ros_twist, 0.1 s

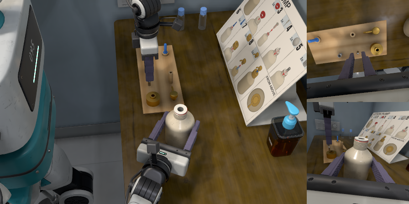R 455 85 71, 45 87 -17, 89 -46 -1, 79. L 386 290 63, 0 0 -100, 0 -100 0, 24. Base. Camera 326 -552 926, 5 64 -76, 99 -11 -2

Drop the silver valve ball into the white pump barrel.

right_twist: {linear: {x: 0.000, y: 0.000, z: 0.000}, angular: {x: 0.00, y: 0.00, z: 0.00}}
right_gripper: {position: 0.073}
left_twist: {linear: {x: 0.000, y: 0.000, z: 0.000}, angular: {x: 0.00, y: 0.00, z: 0.00}}
left_gripper: {position: 0.024}
cmd_vel: {linear: {x: 0.000, y: 0.000}, angular: {z: 0.00}}
